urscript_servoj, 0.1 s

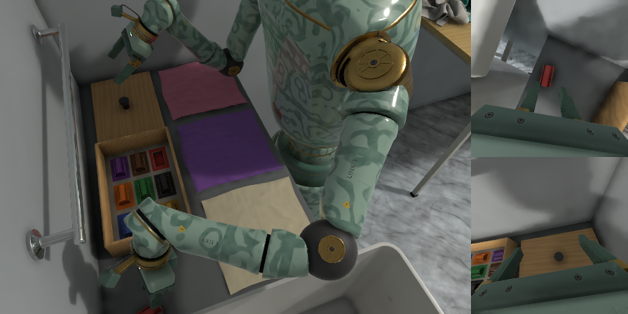R joints 28 3 0 131 143 118 142, 553 -251 177, 76 -1 -65, 0 -100 1, 110. L joints 71 48 -65 88 82 -103 79, 606 355 68, 26 22 -94, 19 -96 -18, 37. Torso joints 227. Base. Camera 503 583 782, -21 -55 -81, -94 35 -1
servoj([0.4831, 0.0556, 0.0028, 2.2885, 2.4878, 2.0628, 2.4771]) # right
rq_move(0) # right
servoj([1.2436, 0.8312, -1.1271, 1.5380, 1.4333, -1.8061, 1.3740]) # left
rq_move(169) # left
set_torso([0.227])
set_base([0.000, 0.000, 0.0000])

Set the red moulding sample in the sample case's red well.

servoj([1.2239, 0.8153, -1.1204, 1.4645, 1.3836, -1.7349, 1.2967]) # left
